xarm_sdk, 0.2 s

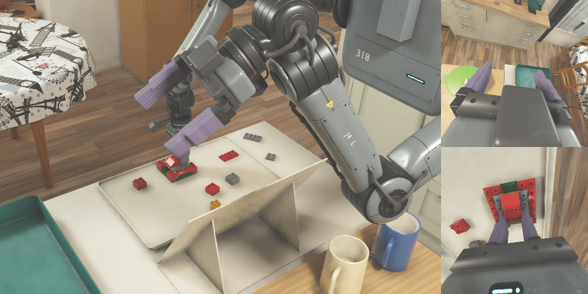R 245 -570 55, 0 0 -100, 1 -100 0, 30. L 659 51 638, 79 -20 -58, -12 -98 18, 94. Base. Camera 939 553 984, -50 -66 -56, -81 59 3
right.set_servo_cartesian([245.1, -569.6, 54.9, -179.7, -0.1, 0.6])
right.set_gripper_position(275)
left.set_servo_cartesian([658.8, 51.4, 638.2, 163.2, -52.7, 6.4])
left.set_gripper_position(850)
base.move(0.0, 0.0, 0.0)

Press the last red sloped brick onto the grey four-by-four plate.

right.set_servo_cartesian([244.2, -569.1, 55.9, -179.9, 0.0, 0.5])
right.set_gripper_position(3)
left.set_servo_cartesian([658.7, 52.1, 638.8, 163.3, -52.7, 6.3])
